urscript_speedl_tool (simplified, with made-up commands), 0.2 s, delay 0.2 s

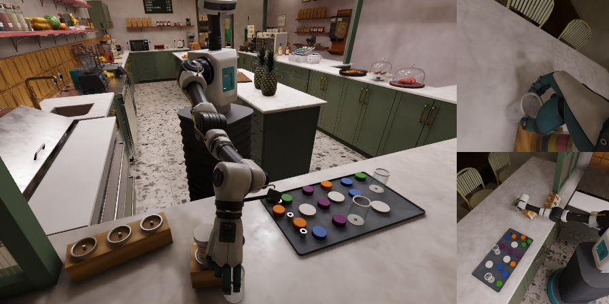R 0 503 327, 0 100 0, -12 0 -99, 46, tips 15 16 124, 23 77 125, 6 77 126, -10 40 66, -21 40 59. Base. Camera 580, -1 48 88, 100 2 0

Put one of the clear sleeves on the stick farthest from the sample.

speedl(in_tool([0.000, 0.000, -0.127, 0.00, 0.00, 0.00]), a=5)
rq_move(177)
set_thumb([0.000, 0.012, -0.001])
set_index([-0.004, -0.011, 0.000])
set_middle([0.000, -0.012, -0.002])
set_ring([0.000, 0.000, -0.014])
set_little([-0.002, 0.000, -0.007])
set_base([0.000, 0.000, 0.00])
